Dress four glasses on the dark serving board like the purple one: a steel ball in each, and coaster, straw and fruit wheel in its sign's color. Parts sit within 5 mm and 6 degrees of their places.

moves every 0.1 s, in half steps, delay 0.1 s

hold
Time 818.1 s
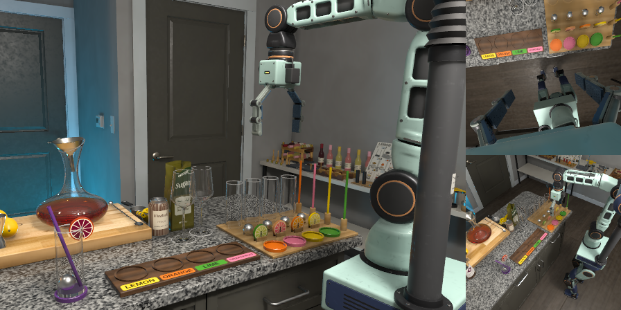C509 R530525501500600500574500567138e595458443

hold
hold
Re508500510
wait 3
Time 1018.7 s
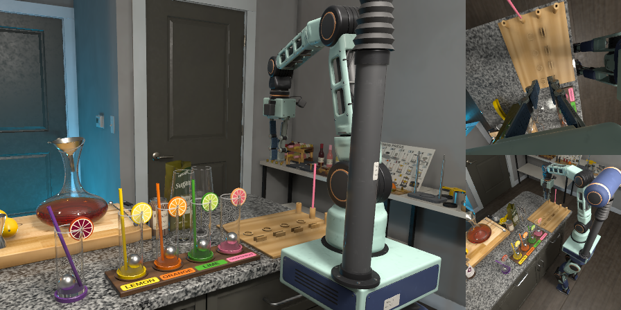C509 R540549571500600500557500418024e564460488

R577502574
R577502574
R578502572
R578500572500500500500
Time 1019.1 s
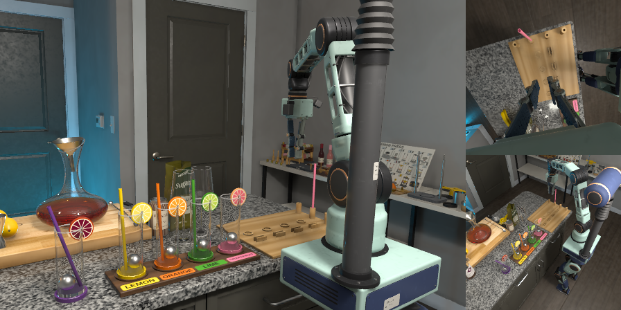C509 R556550587500600500557500418024e564464501

R576502571
R575510570
R558526555
R538538537
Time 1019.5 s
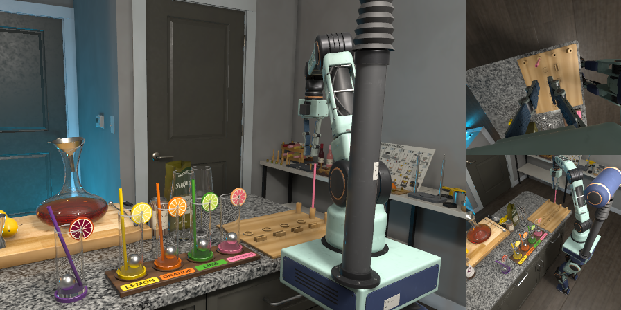C509 R573550603499600499557499418024e566472516

R518528517
hold
hold
hold
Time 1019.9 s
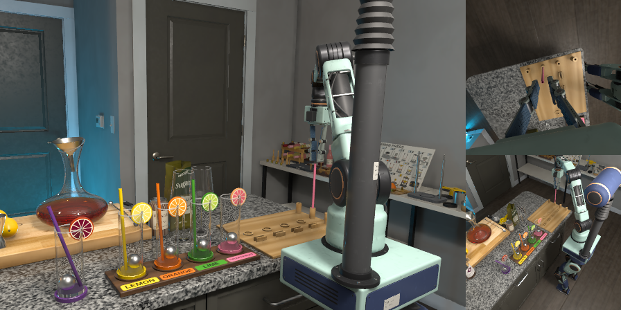C509 R578556608500600499557500418024e568476522

R496526502
R495552504
R495554504
R499536502
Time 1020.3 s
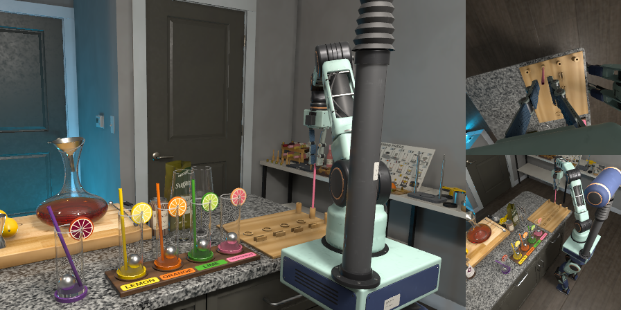C509 R577561608500600500557500418024e567476522

R501518498
hold
R500500500
hold
R500500500500500500476
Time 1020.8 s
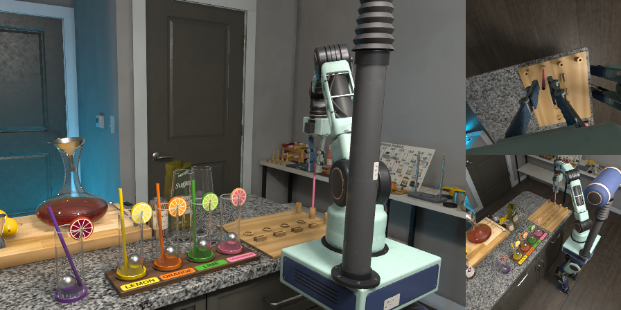C509 R577566608500600500557500418024e567477523

hold
hold
hold
hold
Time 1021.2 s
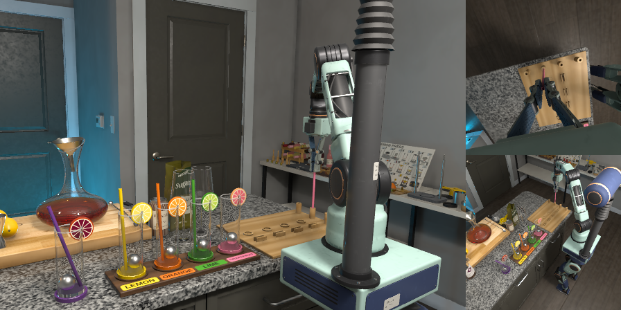C509 R577566608500600500557500418007e567477523

hold
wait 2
R500466500
R498430499
R493408491
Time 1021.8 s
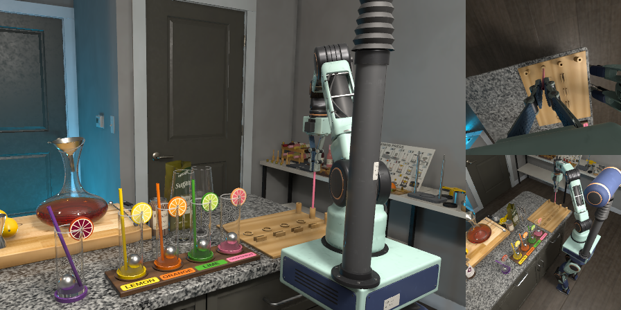C509 R577564608500600500557500418006e567476523

R484406484
R464424462
R443448440
R431464428
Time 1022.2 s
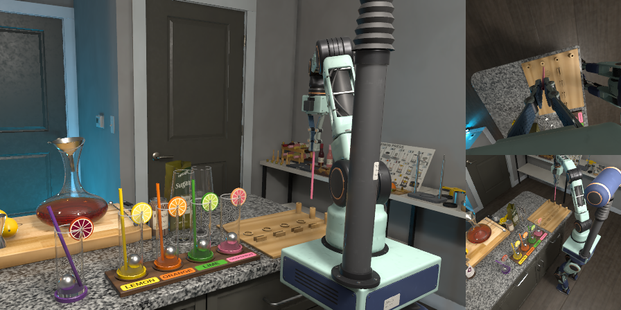C509 R574545604500600500557500418006e567472516

R427470426499500502500
R431472428
R431472428
R429472427
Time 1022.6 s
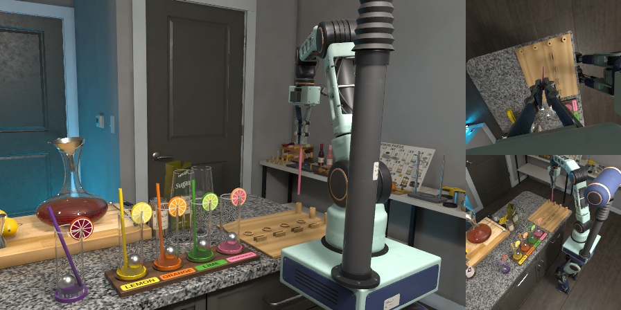C509 R559538588500600501557501418006e564464500

R427470426
R429470425
R430470426
R431472428
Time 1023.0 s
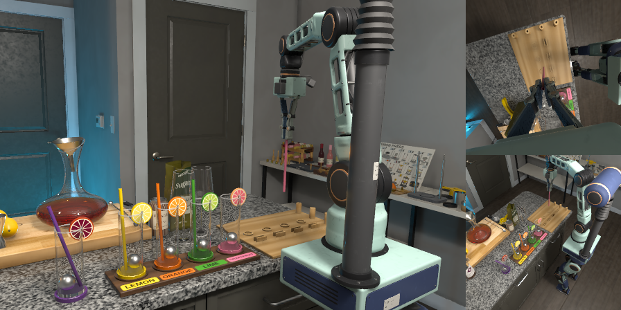C509 R543532572500600501557501418006e566460486

R430472430
R429472427
R429470427
R429472427
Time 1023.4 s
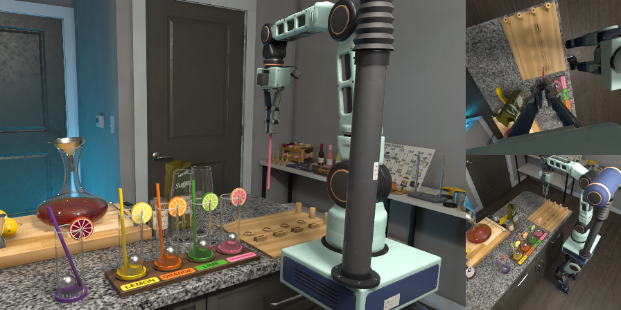C509 R528525556500600501557501418006e568458477

R431472428
R430470426
R429472427
R428480429
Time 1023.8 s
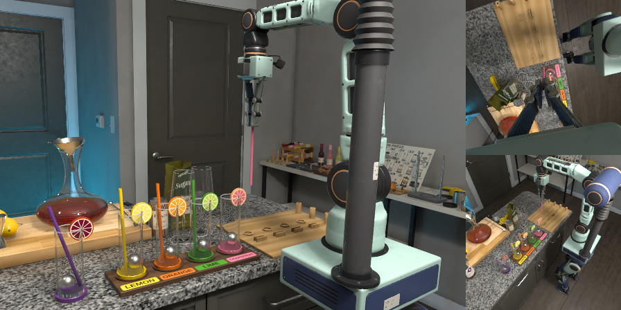C509 R513519540500600501557501418006e569457472

R430490430
R449518449
R471542471
R488536488
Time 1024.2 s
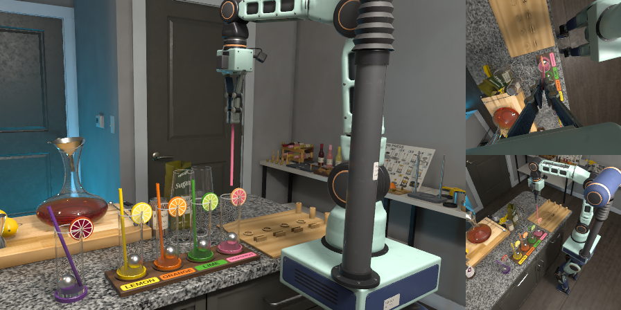C509 R500518526500600501557500418006e568457471

hold
hold
hold
R499536502
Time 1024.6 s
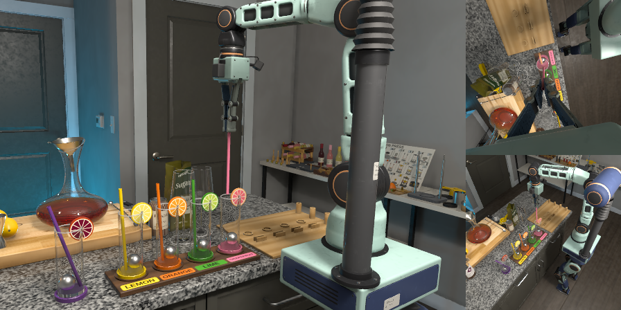C509 R498522524500600500557500418006e568457470

R496574502498500499500
R493596500
R491602499501500498500
R492604498
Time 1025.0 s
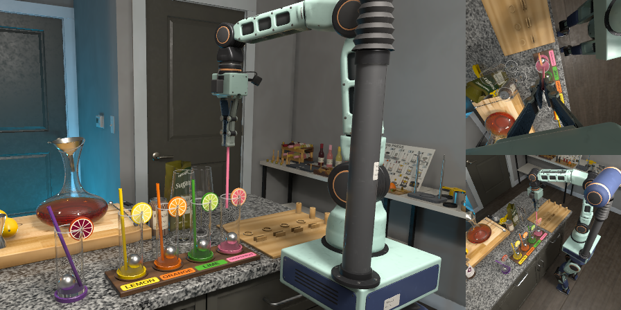C509 R498535524500600499557499418006e567458472

R491600495502500497500
R493584496502500497500
R493556496505500496500
R497534498505500496500
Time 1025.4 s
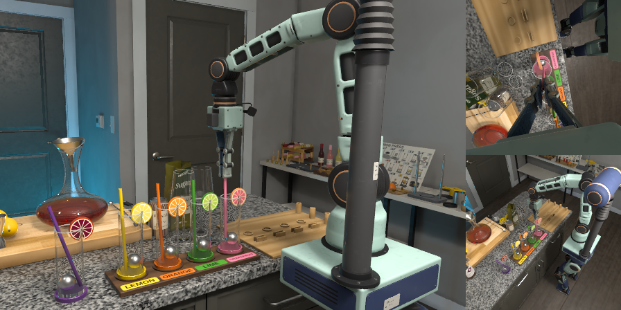C509 R496556523503600500557499418006e563458475

R497522498
R498510499501500498500
hold
R500506500
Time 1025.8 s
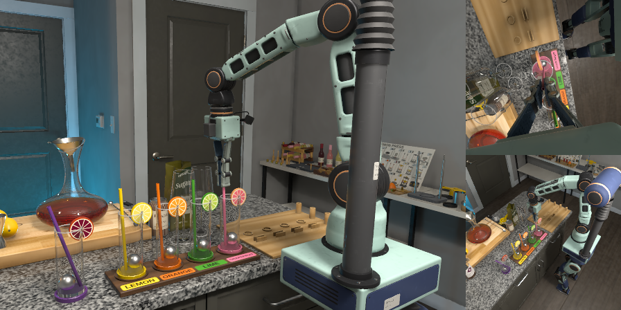C509 R495561523505600503557500418006e561459477

hold
R500506500500500500517
hold
hold
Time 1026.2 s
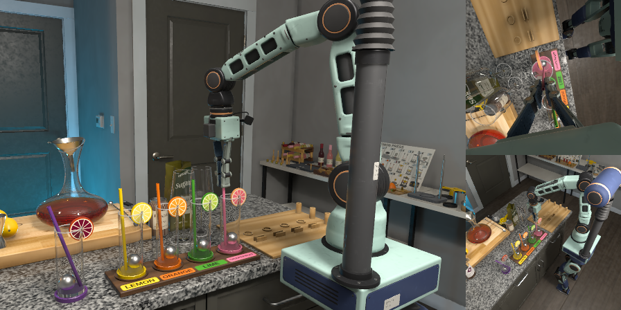C509 R495562523505600503557500418013e560459477

hold
hold
hold
R500470500
R503440499
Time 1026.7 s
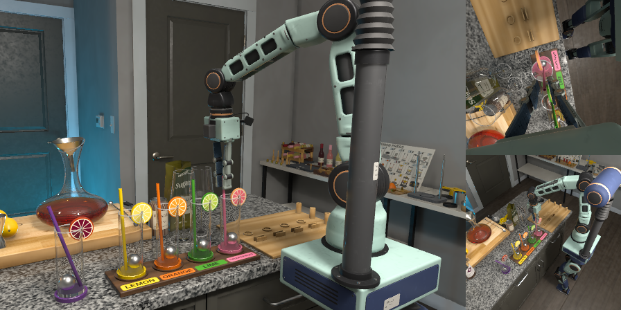C509 R495562523505600503557500418024e560459477

R510424503
R519424511
R540444526496500502500
R560466540497500505500
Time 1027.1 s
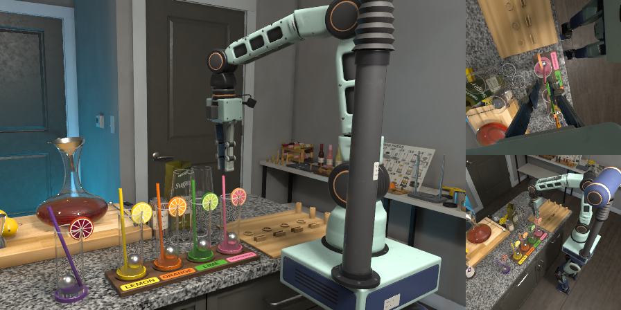C509 R497547524505600503557500418024e565458473

R563484542496500507500
R550492532496500507500
R530496520
hold
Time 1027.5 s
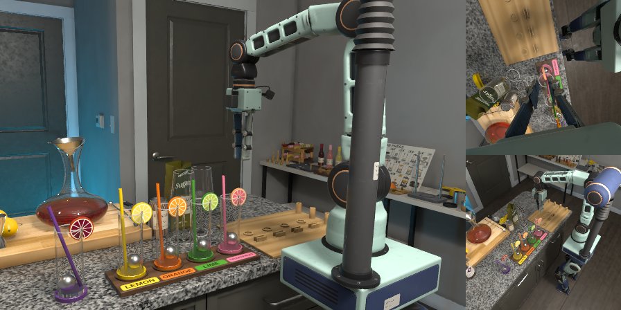C509 R509542532500600500557500418024e570457470

hold
hold
hold
hold
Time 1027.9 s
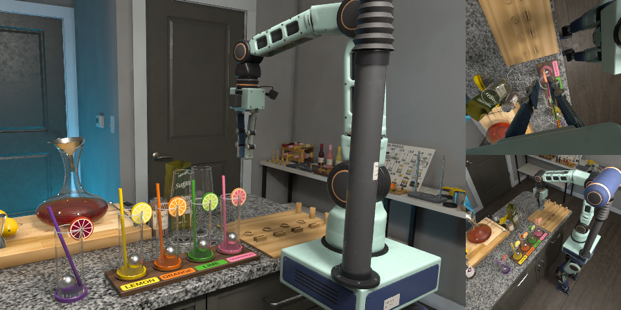C509 R510542533500600500557500418024e570457470

hold
hold
hold
hold
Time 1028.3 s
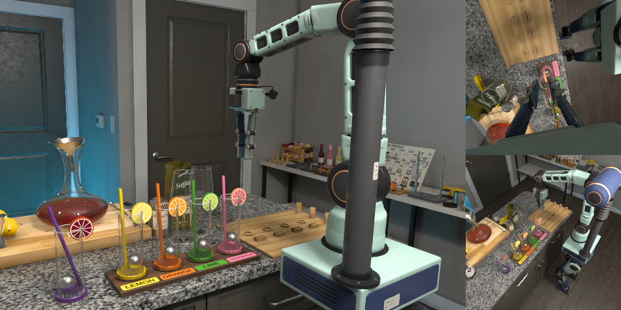C509 R510542533500600500557500418024e570457470

hold
hold
hold
hold
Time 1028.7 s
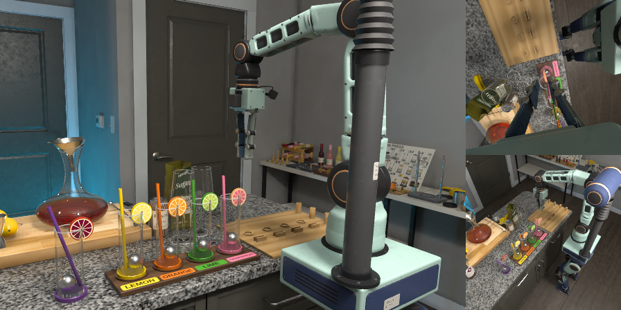C509 R510542533500600500557500418024e570457470

done
